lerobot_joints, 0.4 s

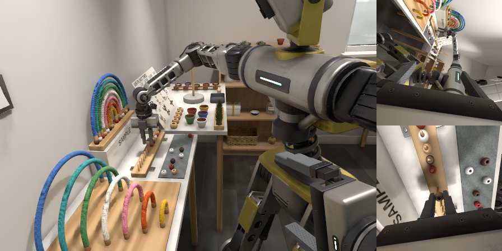R joints 77 90 -105 95 -92 62 -56, 324 -514 80, 0 0 -100, -88 48 0, 20. L joints 117 108 -123 125 -25 76 -172, 249 233 329, -9 -96 -25, 6 -26 96, 110. Torso joints 439. Base. Camera 488 456 587, -31 -85 -42, -93 37 -5
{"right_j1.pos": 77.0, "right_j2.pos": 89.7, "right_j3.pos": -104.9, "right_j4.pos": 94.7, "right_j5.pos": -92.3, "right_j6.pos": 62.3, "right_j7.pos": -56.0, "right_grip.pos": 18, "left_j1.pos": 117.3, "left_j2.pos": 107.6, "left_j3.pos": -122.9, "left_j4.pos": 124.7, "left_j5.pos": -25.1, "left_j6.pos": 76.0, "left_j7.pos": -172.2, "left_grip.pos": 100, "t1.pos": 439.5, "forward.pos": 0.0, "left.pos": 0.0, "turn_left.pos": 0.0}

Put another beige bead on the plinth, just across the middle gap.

{"right_j1.pos": 76.7, "right_j2.pos": 89.0, "right_j3.pos": -105.0, "right_j4.pos": 93.5, "right_j5.pos": -92.1, "right_j6.pos": 61.7, "right_j7.pos": -56.5, "right_grip.pos": 13, "left_j1.pos": 117.3, "left_j2.pos": 107.5, "left_j3.pos": -122.9, "left_j4.pos": 124.7, "left_j5.pos": -25.1, "left_j6.pos": 76.0, "left_j7.pos": -172.2, "left_grip.pos": 100, "t1.pos": 439.5, "forward.pos": -0.2, "left.pos": 0.0, "turn_left.pos": 0.0}
